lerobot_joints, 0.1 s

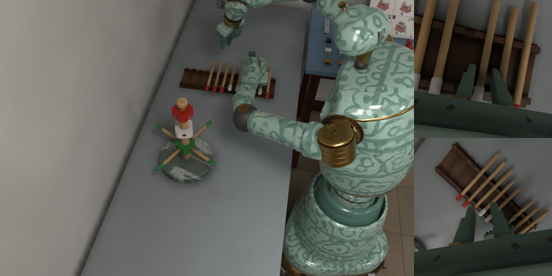R joints 123 26 -104 78 -116 99 37, 650 -171 211, 22 -8 -97, -29 -96 1, 25. L joints 88 -6 -91 72 -128 67 -12, 521 -190 27, 14 -46 -88, -96 -28 0, 25. Torso joints 196. Base. Camera 106 1034 1232, 30 -56 -77, -89 -45 -1
{"right_j1.pos": 123.4, "right_j2.pos": 26.3, "right_j3.pos": -104.4, "right_j4.pos": 77.8, "right_j5.pos": -115.9, "right_j6.pos": 99.4, "right_j7.pos": 36.6, "right_grip.pos": 23, "left_j1.pos": 87.9, "left_j2.pos": -5.7, "left_j3.pos": -90.9, "left_j4.pos": 72.0, "left_j5.pos": -128.1, "left_j6.pos": 66.6, "left_j7.pos": -12.1, "left_grip.pos": 23, "t1.pos": 195.8, "forward.pos": 0.0, "left.pos": 0.0, "turn_left.pos": 0.0}

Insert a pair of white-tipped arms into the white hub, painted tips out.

{"right_j1.pos": 123.4, "right_j2.pos": 26.3, "right_j3.pos": -104.4, "right_j4.pos": 77.8, "right_j5.pos": -115.9, "right_j6.pos": 99.4, "right_j7.pos": 36.6, "right_grip.pos": 23, "left_j1.pos": 87.9, "left_j2.pos": -5.7, "left_j3.pos": -90.9, "left_j4.pos": 71.9, "left_j5.pos": -128.0, "left_j6.pos": 66.6, "left_j7.pos": -12.3, "left_grip.pos": 0, "t1.pos": 195.8, "forward.pos": -0.1, "left.pos": 0.0, "turn_left.pos": 0.0}
